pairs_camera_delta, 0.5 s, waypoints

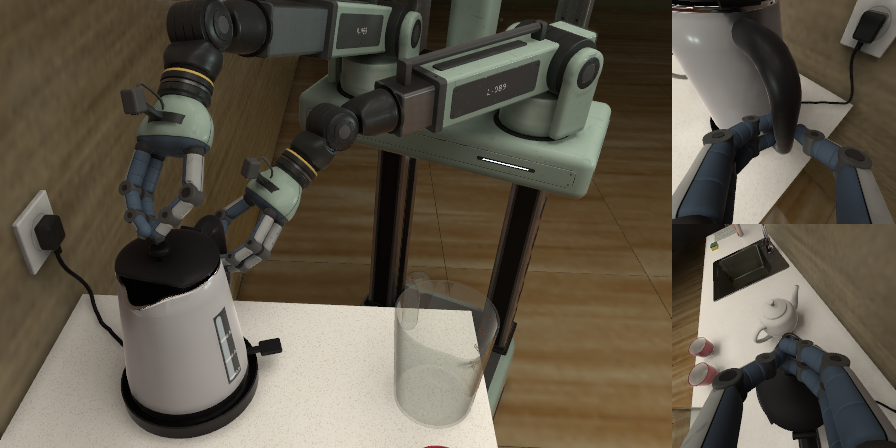R -197 4 649, -15 96 -22, -92 -6 38, 0, tips 0 -5 144, 12 3 146, -12 3 146. L -162 44 847, -64 76 -11, -65 -46 61, 16, tips 0 18 144, 12 -15 146, -12 -15 146. Camera 663, 2 -81 -59

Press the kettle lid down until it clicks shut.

R: position x=-1 y=+19 z=+6 rotation rx=+0.0 ry=-0.1 rz=+0.0 thumb thumb_x=+0 thumb_y=+2 thumb_z=+0 index index_x=+0 index_y=-2 index_z=-1 middle middle_x=+0 middle_y=-2 middle_z=-1 | L: position x=+0 y=+0 z=+0 rotation rx=+0.0 ry=-0.1 rz=+0.1 grip=-15 thumb thumb_x=+0 thumb_y=-25 thumb_z=-12 index index_x=+0 index_y=+19 index_z=-8 middle middle_x=+0 middle_y=+19 middle_z=-9
